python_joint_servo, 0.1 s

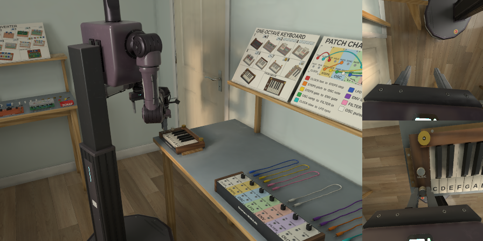R joints -2 3 -49 94 18 -91 47, 327 33 68, 0 0 -100, -27 -96 0, 19. L joints -20 -8 16 117 -13 -96 -110, 335 283 111, 0 0 -100, -97 26 0, 60. Torso joints 890. Base. Camera -737 -1380 804, 60 71 -37, 75 -66 -4
right.servo_j([-0.028, 0.044, -0.860, 1.641, 0.314, -1.587, 0.817])
right.gripper.move(0.019)
left.servo_j([-0.351, -0.136, 0.281, 2.044, -0.232, -1.669, -1.915])
left.gripper.move(0.060)
torso.move(0.890)
base.move(0.000, 0.000, 0.000)

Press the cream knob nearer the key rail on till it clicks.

right.servo_j([-0.032, 0.042, -0.855, 1.630, 0.312, -1.574, 0.814])
right.gripper.move(0.000)
